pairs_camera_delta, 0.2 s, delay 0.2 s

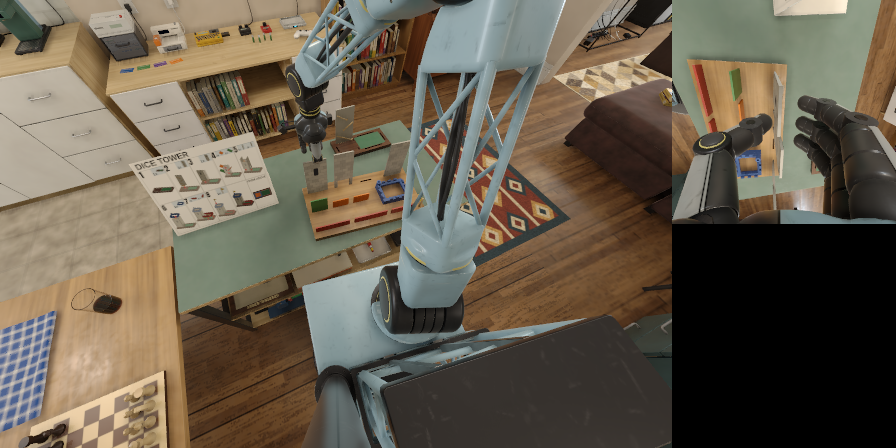R -80 -256 834, -3 39 92, -27 -89 36, 31, tips 0 -28 175, 30 26 178, 0 26 178, -30 26 178. Camera 844, 0 -49 -87

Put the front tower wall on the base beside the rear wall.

position x=+0 y=+15 z=+23 grip=-10 thumb thumb_x=+0 thumb_y=+5 thumb_z=+0 index index_x=+0 index_y=-6 index_z=+0 middle middle_x=+0 middle_y=-6 middle_z=+0 ring ring_x=+0 ring_y=-6 ring_z=+0
